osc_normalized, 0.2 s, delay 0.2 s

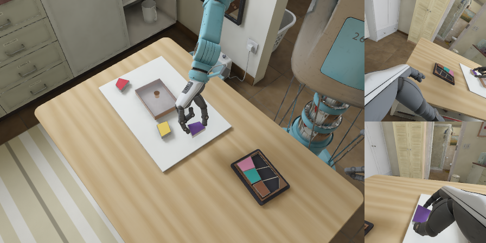R 406 -370 898, 35 49 -80, 82 -57 0, 26, tips 15 18 124, 15 75 125, 7 44 65. L 308 70 939, -21 -85 -49, -93 2 36, 96, tips 15 12 123, 21 -106 124, 4 -106 125. Base. Camera 879 -169 1667, -50 -26 -82, -46 89 0

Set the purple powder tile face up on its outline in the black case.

[-0.006, 0.120, -0.001, 0.010, -0.007, 0.238, 0.77, 0.000, 0.000, 0.000, 0.000, 0.000, 0.000, 0.000, 0.000, 0.000, 0.000, 0.000, 0.000, 0.000, 0.000, 0.000, -1.00, 0.000, 0.000, 0.000, 0.000, 0.000, 0.000, 0.000, 0.000, 0.000, 0.000, 0.000, 0.000]
